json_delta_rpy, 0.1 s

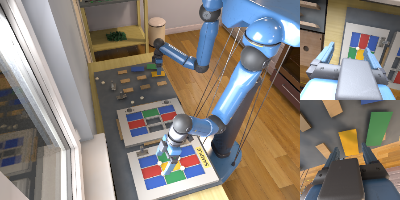R 303 -426 61, 1 -1 -100, -17 -98 1, 70. L 528 397 238, 37 14 -92, 3 -99 -14, 94. Base. Camera 701 870 1152, -17 -67 -72, -96 26 -1

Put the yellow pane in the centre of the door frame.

{"right": {"position": {"x": -0.3, "y": 0.0, "z": -7.3}, "rotation": {"roll": 0.0, "pitch": 0.2, "yaw": 0.0}}}
